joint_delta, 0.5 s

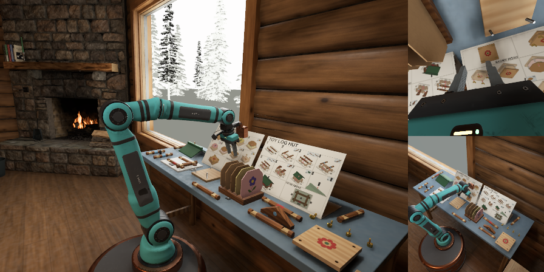R joints 11 -21 119 3 64 -5, 505 -74 170, 31 -1 -95, 11 99 3, 44. Base. Camera -448 -938 540, 63 74 -21, 76 -64 3

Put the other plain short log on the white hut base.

R709580402558570301500
